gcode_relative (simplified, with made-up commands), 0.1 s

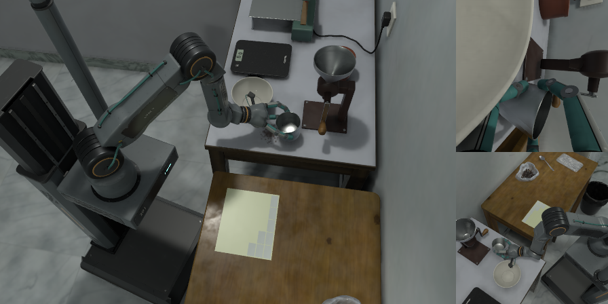R 476 477 54, 74 54 -39, 59 -26 76, 65, tips 0 -15 146, 16 10 148, -75 46 143. Camera 697 -364 1246, -25 45 -86, 91 41 -5

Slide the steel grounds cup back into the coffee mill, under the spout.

G91 G1 X6.7 Y9.7 Z-0.4 A-1.2 B0.8 C0.8 S50.6
